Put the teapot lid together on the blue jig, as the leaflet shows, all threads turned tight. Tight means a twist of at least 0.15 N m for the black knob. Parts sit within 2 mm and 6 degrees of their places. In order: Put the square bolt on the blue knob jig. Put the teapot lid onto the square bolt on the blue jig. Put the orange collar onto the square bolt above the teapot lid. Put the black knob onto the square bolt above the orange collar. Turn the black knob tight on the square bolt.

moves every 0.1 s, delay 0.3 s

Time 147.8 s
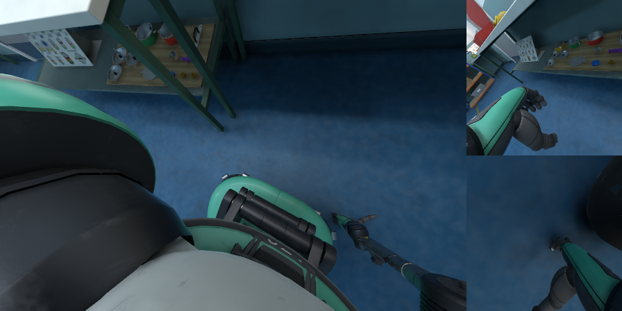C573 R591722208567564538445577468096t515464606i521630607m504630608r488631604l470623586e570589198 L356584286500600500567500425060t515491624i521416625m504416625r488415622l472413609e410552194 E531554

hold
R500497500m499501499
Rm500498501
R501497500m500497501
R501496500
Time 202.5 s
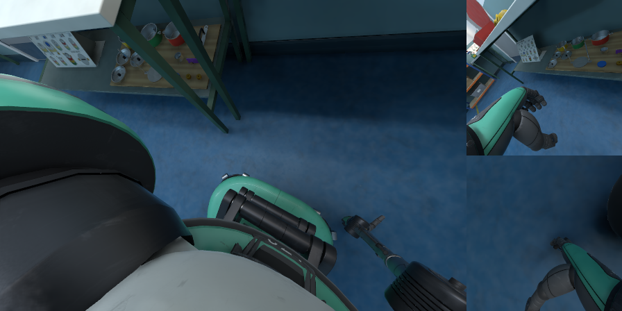C573 R600719204578558525462575446096t519469612i521630607m506630609r483633605l468623586e561591200 L356584286500600500567500425060t515491624i521416625m504416625r488415622l472413609e410552194 E531554

Rt499500499m495500499r507497501
Rm495500500
Rm494501500r508498501
Rm494501501r508499501
Rm493500501r509499501
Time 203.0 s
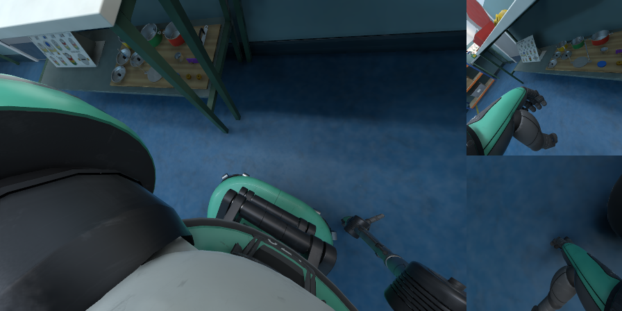C573 R600719204578557525462575446096t515464606i521630607m506630607r484631603l469625583e561591200 L356584286500600500567500425060t515491624i521416625m504416625r488415622l472413609e410552194 E531554

Rr509499501
Rm492500501r510499501
Rr511499501
R500499500m491500500
R500498500m491499500r512499500
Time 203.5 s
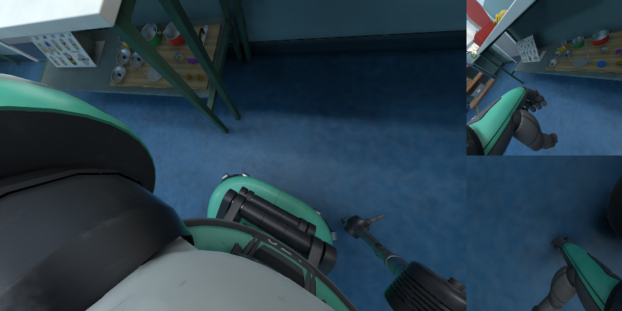C573 R600719204578557525462575446096t515464606i521630607m506630608r484630604l469625583e561591200 L356584286500600500567500425060t515491624i521416625m504416625r488415622l472413609e410552194 E531554

R500497499m490499500
R501495499m490499500r513499500
R501492499
R501490499m489498499r514499499
R501487498r514499499
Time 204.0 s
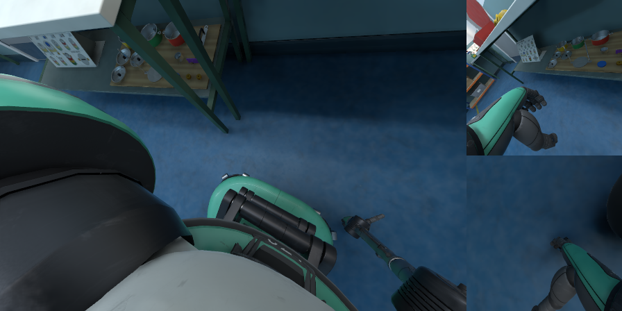C573 R600718204578557525462575446096t515464606i521630607m506631608r485630605l469625583e564591198 L356584286500600500567500425060t515491624i521416625m504416625r488415622l472413609e410552194 E531554

R501483497m488499499
R502481497r515499499
R502482498m487499500
R502484498r516499499
R501486498m486499500
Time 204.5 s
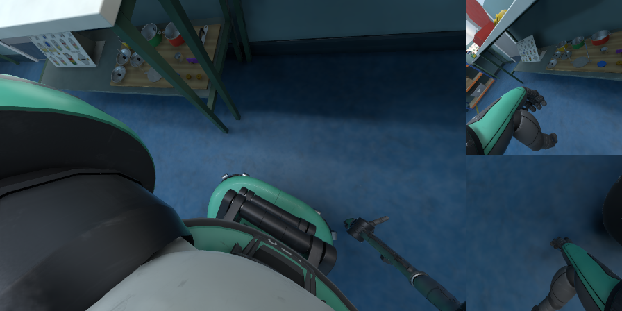C573 R600712203578558525462575445096t515464606i521630607m506630608r485631605l469625583e576586189 L356584286500600500567500425060t515491624i521416625m504416625r488415622l472413609e410552194 E531554

R501492499r517498499
Rm485499499r517497500
hold
Rr517497500
R500499500m484500499r517497500
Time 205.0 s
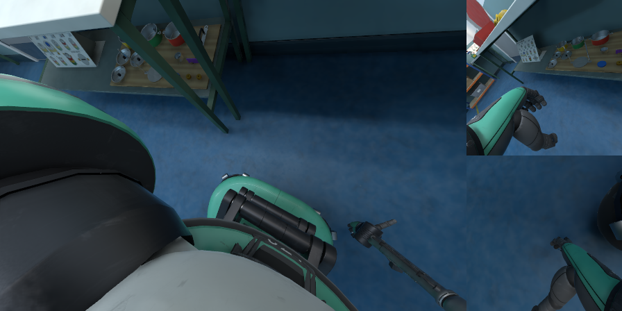C573 R601704202578558525462575446096t515464606i521630607m506630609r486632604l469625583e584580184 L356584286500600500567500425060t515491624i521416625m504416625r488415622l472413609e410552194 E531554

Rm484499499
hold
Rm483498499r517497499
Rr518497499
hold
